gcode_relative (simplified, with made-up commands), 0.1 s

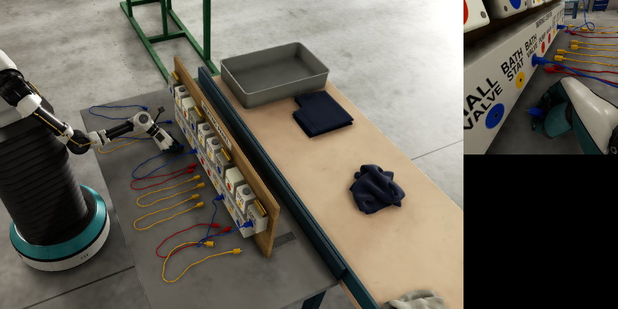R 551 -539 15, 63 -16 -76, -26 -97 0, 16, tips 15 25 125, 15 68 126, 6 44 74, -10 40 66, -21 40 59. Base. Camera -287 -1763 1506, 48 49 -72, 74 -67 4

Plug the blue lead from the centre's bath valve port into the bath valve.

G91 G1 X0.0 Y0.0 Z0.0 A0.0 B0.0 C0.0 S7.5
M100 (thumb) -0.1 3.0 0.0
M100 (index) 0.1 -2.8 0.0
